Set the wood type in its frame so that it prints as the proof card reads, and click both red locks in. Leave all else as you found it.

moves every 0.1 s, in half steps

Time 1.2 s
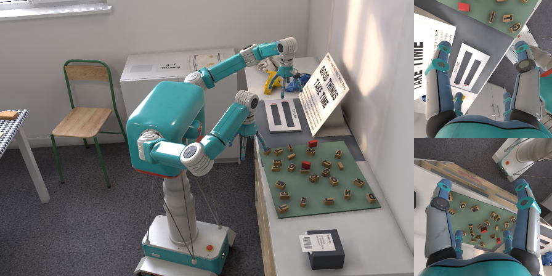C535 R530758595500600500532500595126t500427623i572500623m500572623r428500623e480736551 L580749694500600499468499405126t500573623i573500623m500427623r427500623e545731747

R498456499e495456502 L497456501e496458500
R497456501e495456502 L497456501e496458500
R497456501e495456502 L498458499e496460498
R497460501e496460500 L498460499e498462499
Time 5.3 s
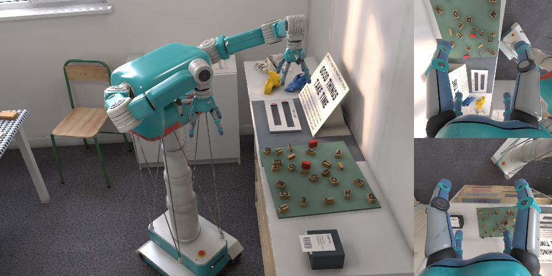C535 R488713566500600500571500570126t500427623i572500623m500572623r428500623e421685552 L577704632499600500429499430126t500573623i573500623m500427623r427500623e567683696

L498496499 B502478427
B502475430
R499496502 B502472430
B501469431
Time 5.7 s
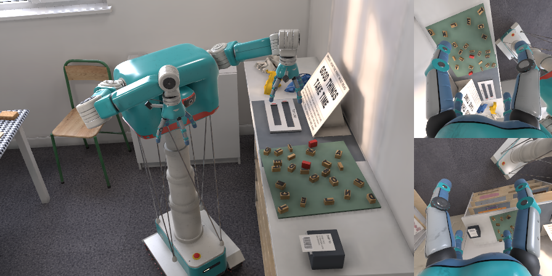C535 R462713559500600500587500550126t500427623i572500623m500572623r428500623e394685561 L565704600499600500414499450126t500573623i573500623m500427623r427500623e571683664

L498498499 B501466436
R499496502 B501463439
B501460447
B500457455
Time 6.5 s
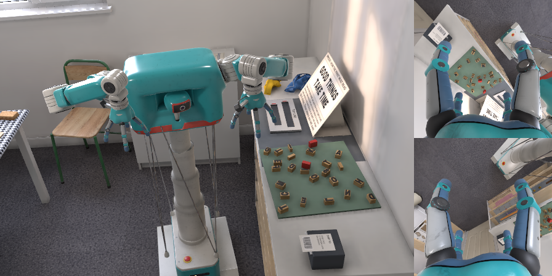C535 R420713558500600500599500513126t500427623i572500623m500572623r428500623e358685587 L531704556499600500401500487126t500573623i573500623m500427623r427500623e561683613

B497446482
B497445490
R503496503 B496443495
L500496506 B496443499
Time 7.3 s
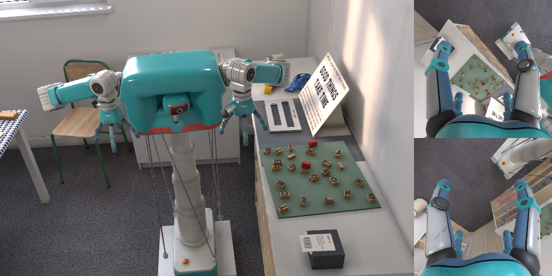C535 R413712555501600500600499506126t500427623i572500623m500572623r428500623e354685587 L524704546500600500400500494126t500573623i573500623m500427623r427500623e559683600

B535446583
L506496502 B541450593
R499496502 B544454596
L500498500 B544458597
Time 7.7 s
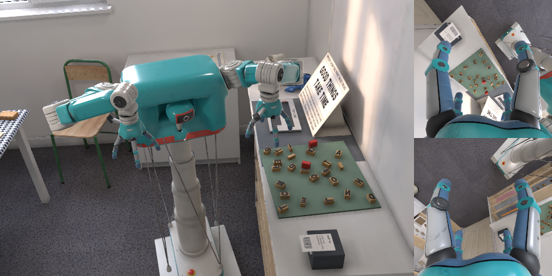C535 R436713532500600500597500524126t500427623i572500623m500572623r428500623e372685553 L546704543500600500403500476126t500573623i573500623m500427623r427500623e571683603

R504498500 B541461594
R503496503500498500500 B536464586
B529467573
B520469559
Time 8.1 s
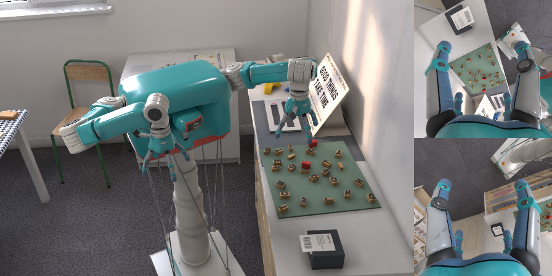C535 R461713514500600501591500542126t500427623i572500623m500572623r428500623e394685524 L568705545499600500409499459126t500573623i573500623m500427623r427500623e581683609

L497494503 B509471543
hold
hold
R496496505500502500500 L495496502
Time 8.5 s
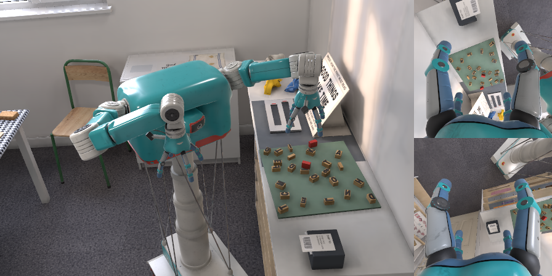C535 R471712513500600500587500549126t500427623i572500623m500572623r428500623e403685517 L575704552499600500413499452126t500573623i573500623m500427623r427500623e582683616

hold
hold
hold
R497494507
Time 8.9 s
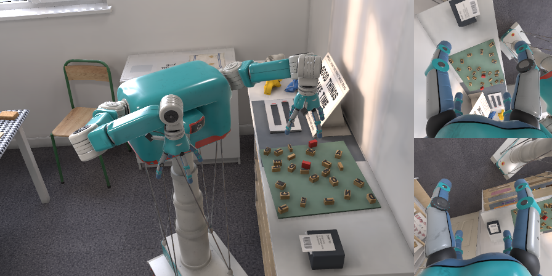C535 R470713512500600501588500548126t500427623i572500623m500572623r428500623e402685517 L574704550499600500412499452126t500573623i573500623m500427623r427500623e582683615

hold
hold
B500500500
Li502500499r498500499
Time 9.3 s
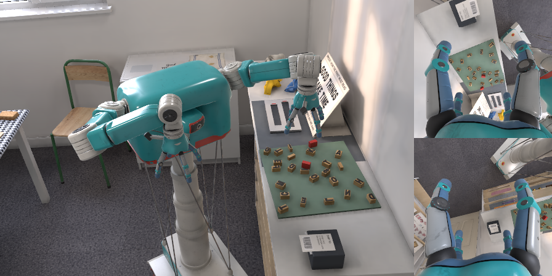C535 R470713512500600501588500548126t500427623i572500623m500572623r428500623e402685517 L574704550499600500412499452126t500573623i573500623m500427623r427500623e582683615

Li508500496r492500496
Li514500492r486500492
Li519500488r481500488
Li516500489r484500489
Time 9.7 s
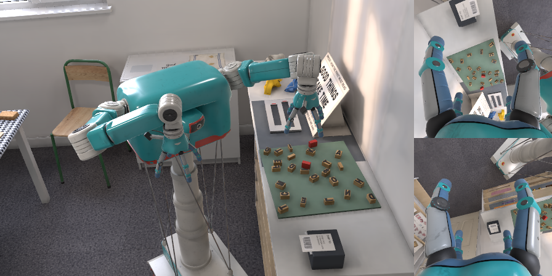C535 R470712512500600501588500548126t500427623i572500623m500572623r428500623e402685517 L574704551499600500412499452126t500573623i584500617m500427623r416500617e582683615

Li511500492r489500492
Li506500495r494500495
Li502500498r498500498
Lt500499500i502500499m500501500r498500499
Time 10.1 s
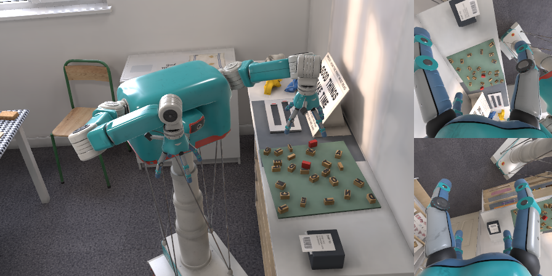C535 R470713512500600501588500548126t500427623i572500623m500572623r428500623e402685517 L574704551499600500412499452126t500573623i595500609m500427623r405500609e582683615

L500496506t500491500m500509500
L501498513500498500500t500488500m500512500
L501498529500496500500t500489500m500511500e516490530
L502502546500494500500t500492500m500511500e523484549
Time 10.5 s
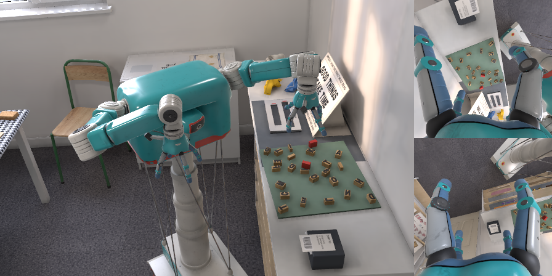C535 R470713512500600501588500548126t500427623i572500623m500572623r428500623e402685517 L574704554499600500413500451109t500561623i597500608m500438623r403500608e584682618

L503508560500492500500t500494500m500511500e528484564
L505518567502490501500t500495500m500511500e528484574
L505528571502490501500t500495500m500511500e525484582
L504536573502492501500t500494500m500511500e523492581
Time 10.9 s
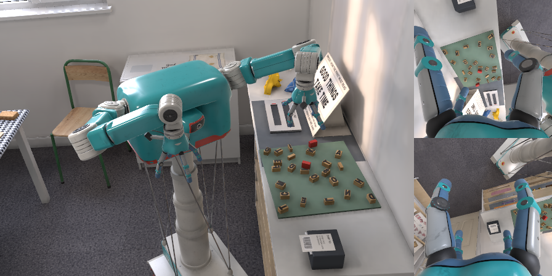C535 R470713512500600501588500548126t500427623i572500623m500572623r428500623e402685517 L575709567499600501417500445090t500554624i597500608m500451623r403500608e589679634

L504544573501490503500t500493500m500511500e523506579
L505554571501490503500t500492500m500512500
L507566572502490501500t500492500m500512500
R499496502 L505574571502490501500t500492500m500505500
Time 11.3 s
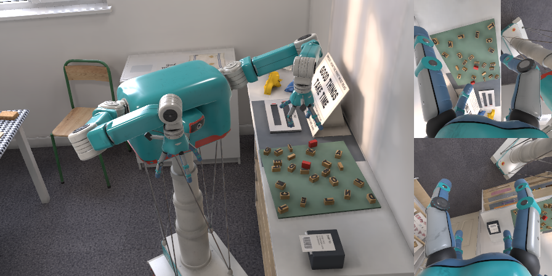C535 R470713512500600501588500548126t500427623i572500623m500572623r428500623e402685517 L577722583498600502421500439069t500546624i597500608m500464624r403500608e594682651

L504582573502490501500t500491500m500505500
L504590573500490500500t500488500
L505602571499490502500t500496499m500509498
L505612571501490503500t500486496i497500502m500523492r503500502
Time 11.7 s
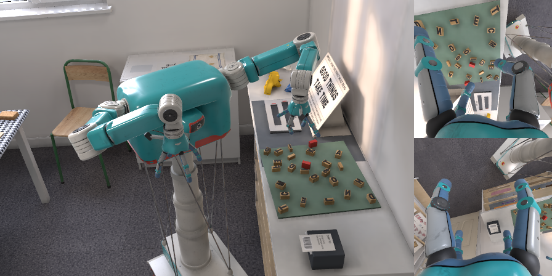C535 R470713512500600501588500548126t500427623i572500623m500572623r428500623e402685517 L578743599498600502426500433052t500534624i597500608m500469623r404500608e596688668

L505620571502492501500t500494498i499500500m500506498r501500500
L505628571502492501500t500498500i500500499m500494501r499500499
L505636571499490502500t500503502i502500498r498500498
L505646571499490502500i501500500
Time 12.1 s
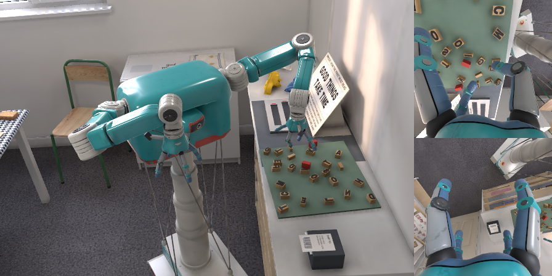C535 R470713512500600501588500548126t500427623i572500623m500572623r428500623e402685517 L579772614497600503431500427044t500530622i595500609m500473622r404500608e595694679

L502644568500490500500i501500500m500496501
L501634559500492500500
L502604546500494500500e508536490
L500568530e506526490
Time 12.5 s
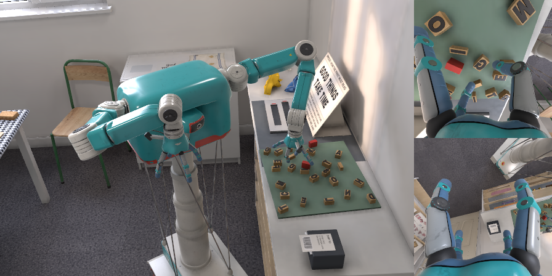C535 R470713512500600501588500548126t500427623i572500623m500572623r428500623e402685517 L580802627496600503436500423048t500531623i596500608m500469623r404500608e597702679

L500534515500498500500e504516491
Le502504496
hold
hold
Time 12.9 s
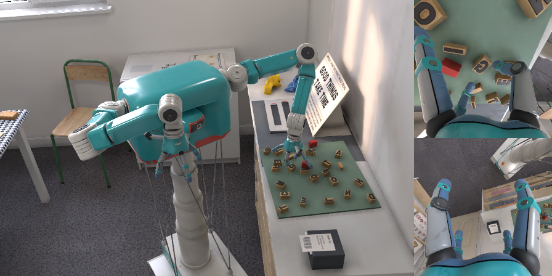C535 R470713512500600501588500548126t500427623i572500623m500572623r428500623e402685517 L580807629496600503437500423048t500531623i596500609m500469623r404500608e597704678

hold
hold
hold
L500494500
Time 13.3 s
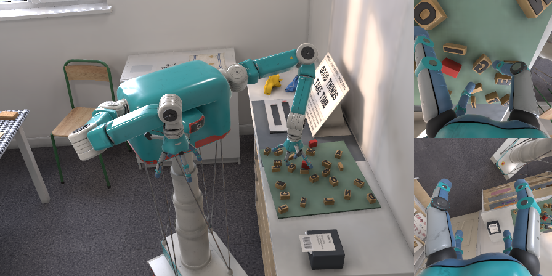C535 R470713512500600501588500548126t500427623i572500623m500572623r428500623e402685517 L580806629496600503437500423048t500531623i596500609m500469623r404500608e597704678

hold
L499494502
hold
hold
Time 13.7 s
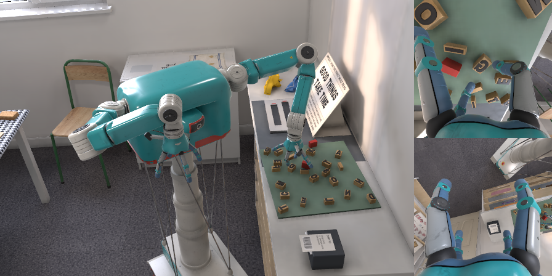C535 R470713512500600501588500548126t500427623i572500623m500572623r428500623e402685517 L580806629496600503437500423048t500531623i596500609m500469623r404500608e597704678

L499510502501498503500
L501524503503494503500
L501528503
L500528500501496503500t500496500m500504500
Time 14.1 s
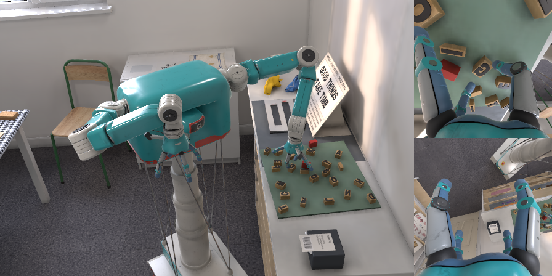C535 R470713512500600501588500548126t500427623i572500623m500572623r428500623e402685517 L580810629494600505439500421048t500531623i596500609m500469623r404500608e598707676

L497520501t500495500m500505500
L499510502t500495500
L499504502t500495500m500505500
Lt500495500m500505500
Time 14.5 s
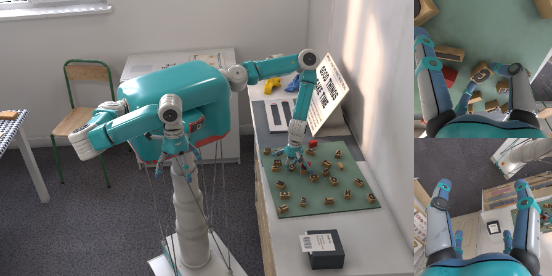C535 R470713512500600501588500548126t500427623i572500623m500572623r428500623e402685517 L580814629493600505440500420038t500525623i596500609m500474623r404500608e599709675

Lt500495500m500505500
L500494500t500499499m500502499
L500486500t500498499i499500501m500503499r501500501
L499476502i498500502r502500502
